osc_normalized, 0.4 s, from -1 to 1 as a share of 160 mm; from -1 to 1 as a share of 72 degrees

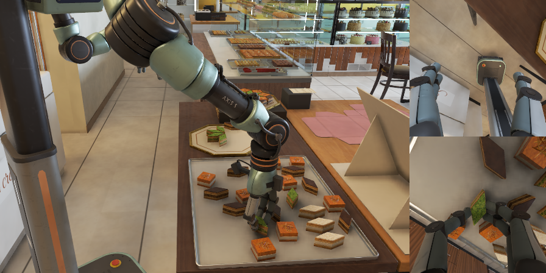R 229 -606 37, 0 0 -100, 97 22 0, 20, tips 0 -19 144, 12 20 146, -12 16 145. L 436 218 202, 0 0 -100, 0 -100 0, 126, tips 0 75 145, 12 -74 147, -12 -74 147. Base. Camera -287 -1033 546, 58 71 -41, 78 -63 1

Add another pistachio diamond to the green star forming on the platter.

[0.126, 0.177, 0.204, -0.001, 0.000, -0.005, 0.93, 0.000, 0.000, 0.000, 0.000, 0.000, 0.000, 0.000, 0.000, 0.000, 0.000, 0.000, 0.000, 0.000, 0.000, 0.000, -1.00, 0.000, 0.000, 0.000, 0.000, 0.000, 0.000, 0.000, 0.000, 0.000, 0.000, 0.000, 0.000]
